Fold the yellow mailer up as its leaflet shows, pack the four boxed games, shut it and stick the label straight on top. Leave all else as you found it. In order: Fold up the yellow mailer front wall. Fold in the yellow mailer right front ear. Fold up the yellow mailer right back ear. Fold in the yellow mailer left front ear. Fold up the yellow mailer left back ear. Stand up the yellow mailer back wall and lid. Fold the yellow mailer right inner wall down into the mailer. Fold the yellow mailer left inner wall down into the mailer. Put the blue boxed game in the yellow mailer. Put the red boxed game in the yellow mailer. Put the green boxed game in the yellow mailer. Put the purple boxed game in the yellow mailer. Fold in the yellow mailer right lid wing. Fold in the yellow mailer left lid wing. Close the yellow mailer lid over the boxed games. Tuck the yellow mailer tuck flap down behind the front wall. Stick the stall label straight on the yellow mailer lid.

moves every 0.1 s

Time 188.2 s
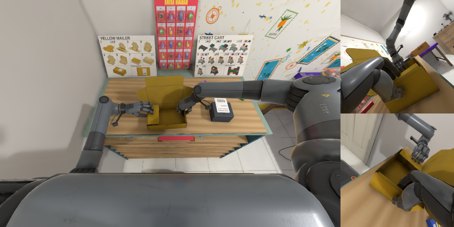C558 R522654345501600500401501490003t516536623i524556624m506556623r487556620e598556299 L468648340564576511425565488033t517476622i526428624m506426624r485426621e424615249 E500558

L505505501t501500500i500500501
hold
Lm500499501
Lt501500501
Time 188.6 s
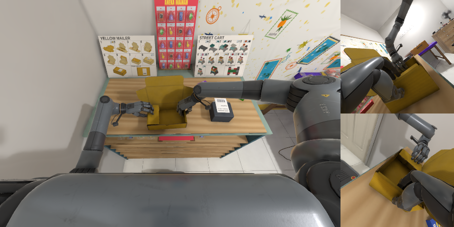C558 R522654345501600500401501490003t516536623i524556624m506556623r487556620e598556299 L468648340562577512424563488034t517477622i526428625m506426624r485429621e424615249 E500558

L504505501499500501500
L505506501498500506500
L505508501497500512500t501498500i500500499
L505509501497500516500r500501500
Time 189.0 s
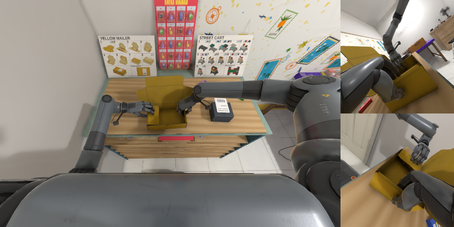C558 R522654345501600500401501490003t516536623i524556624m506556623r487556620e598556299 L469649340555583510418556486036t517479623i526428625m506425625r485429621e423615249 E500558

L504509501497500516500
L503508501497500516500
L502508501497500515500
L501507501497500515500t500496500i500502501m500503500
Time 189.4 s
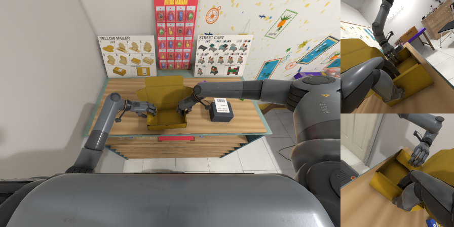C558 R522654345500600500401500490003t516536623i524556624m506556623r487556620e598556299 L469652340534594506407535485036t517478623i526428624m506425625r485429621e420613250 E500558

L500507500497500515500
L499506500497500514500t500496500i500503500m500503499
L499506501497499513500t500496499i500504499m500503499
L499505501498499511500t500495499i500504499m500503499r500502500
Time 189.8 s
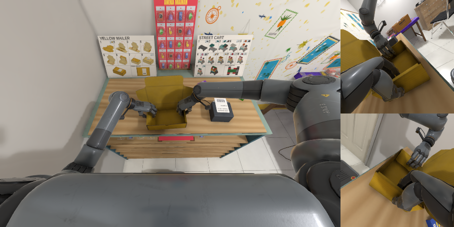C558 R522654345500600500401500490003t516536623i524556624m506556623r487556620e598556299 L468654340517599503403517484030t517475623i526430624m506428624r485429621e419612253 E500558

L498504501499500509500t500494499m500503500
L498503501499500507500t501494499i500503500r500503499
L499503501499500505500t501495499i500504500m500503500r500503499
L499503500499500504500t501494499i500505499m500503499r500503499
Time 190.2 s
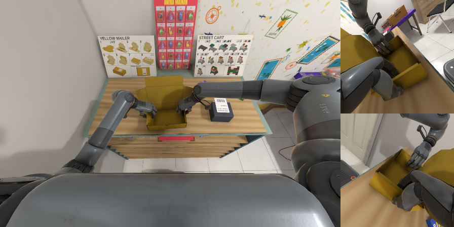C558 R522654345500600500401500490003t516536623i524556624m506556623r487556620e597556299 L468655340503600501401504484023t517471622i525433624m506431624r485431621e418611254 E500558

L498503500499500503500t500493499i500505499m500504499e503500501
L499502500499500502500t500492499i500505499
Lt501492498i500505499m500504500r500502500
Lt501490498i500506499
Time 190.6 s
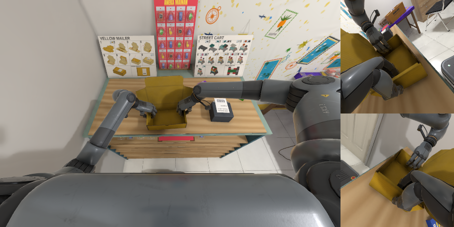C558 R522654345500600500401500490003t516536623i524556624m506556623r487556620e597557299 L467655340500600501401500484019t517469622i525435624m506433623r486432620e419612255 E500558

Lt501489497i500507498m500505499
Lt501488496i499508498r500503500
Lt501486496i499509498m500506498
Lt502485496r500504499
Lt502484495i499509497m500506498r500504499
L498503501500500499500t502482494i499510497m500507498
L497502501500500493500
